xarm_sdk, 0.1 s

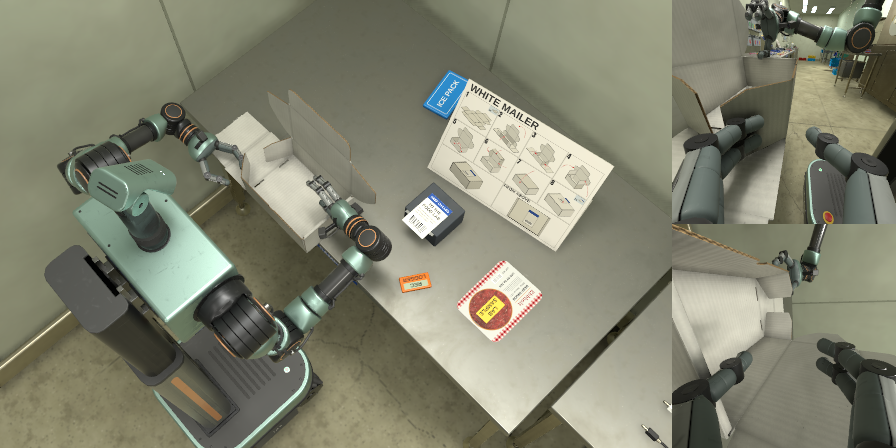R 458 9 951, 7 94 -34, 1 34 94, 71, tips 0 -44 145, 12 44 147, -12 44 147. L 354 262 851, 12 -97 -20, -99 -12 -2, 47, tips 0 33 145, 12 -30 146, -12 -32 146. Base. Camera -24 -678 2672, 24 32 -92, 74 -67 -4
right.set_servo_cartesian([458.4, 8.6, 950.7, 109.7, 0.7, 176.0])
right.set_gripper_position(476)
right.move_thumb(0.0, -43.9, 145.5)
right.move_index(11.5, 43.8, 146.6)
right.move_middle(-11.5, 43.8, 146.7)
left.set_servo_cartesian([354.5, 261.6, 850.7, -174.7, -78.4, -88.5])
left.set_gripper_position(314)
left.move_thumb(0.0, 32.9, 145.4)
left.move_index(11.5, -29.6, 146.2)
left.move_middle(-11.5, -32.2, 146.2)
base.move(0.0, 0.0, 0.0)

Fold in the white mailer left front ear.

right.set_servo_cartesian([457.4, 10.2, 939.9, 107.8, -0.1, 176.1])
right.set_gripper_position(571)
right.move_thumb(0.0, -57.9, 143.5)
right.move_index(11.5, 43.5, 146.4)
right.move_middle(-11.5, 43.6, 146.4)
left.set_servo_cartesian([377.8, 236.8, 849.8, -175.7, -77.7, -90.5])
left.set_gripper_position(325)
left.move_thumb(0.0, 33.1, 145.5)
left.move_index(11.5, -32.2, 146.8)
left.move_middle(-11.5, -32.2, 146.1)
